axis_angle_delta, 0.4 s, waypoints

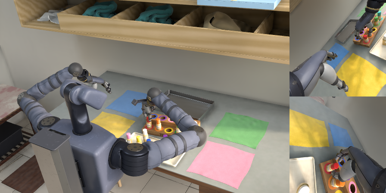R 547 15 97, 0 0 -100, 64 77 0, 38, tips 15 20 124, 24 73 125, 6 73 125, -10 40 66, -21 39 59. L 470 260 222, 0 0 -100, -94 34 0, 96, tips 15 12 123, 21 -106 124, 4 -106 125, -13 -107 122, -28 -104 102. Base. Camera -686 -818 1128, 71 48 -52, 51 -85 -10

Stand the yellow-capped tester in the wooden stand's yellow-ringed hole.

right position: -2.4 -0.4 3.6; rotation: 0.80 0.16 -0.57 0.5; gripper: 3.8; thumb: 0.0 0.0 0.0; index: 0.0 0.0 0.0; middle: 0.0 0.0 0.0; ring: 0.0 0.0 -0.1; little: 0.0 0.0 0.0
left position: 0.0 0.0 0.0; rotation: 0.11 0.30 0.95 0.9
